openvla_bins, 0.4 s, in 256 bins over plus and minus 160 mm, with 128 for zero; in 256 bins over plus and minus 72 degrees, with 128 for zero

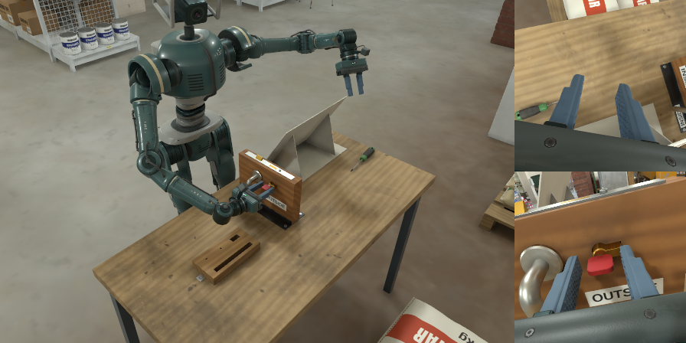R 31 59 1554, 71 -40 58, 71 42 -57, 43. L 377 -304 1622, 18 98 7, -94 19 -27, 36. Base. Camera 1131, 0 -80 -60

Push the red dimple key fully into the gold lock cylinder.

107 139 109 128 128 128 99 128 128 128 128 128 128 83 128 128 128
